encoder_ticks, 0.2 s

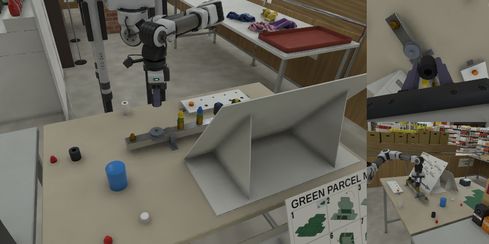R joints -53 108 82 113 71 90 -136, 679 -46 1007, 0 0 -100, -97 26 0, 32. Torso joints 621. Base. Camera 1413 -265 1482, -73 32 -60, 39 92 2
1444,3274,2980,3328,2854,3075,501,32,621,0,0,2048

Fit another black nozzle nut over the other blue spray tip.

1389,3289,2983,3284,2843,3088,411,24,622,0,0,2048
